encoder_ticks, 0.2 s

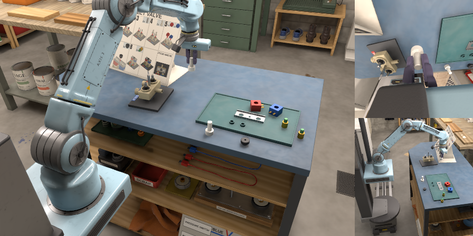R joints 1 41 -17 72 -11 80 -45, 658 -108 155, 0 -1 -100, 7 -100 1, 14. Torso joints 462. Base. Camera -338 -541 675, 72 36 -59, 42 -90 -3
2060,2520,1857,2869,1920,2962,1535,14,462,0,0,2048

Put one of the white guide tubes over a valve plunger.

2017,2450,1850,2933,1903,2969,1563,0,462,0,0,2048
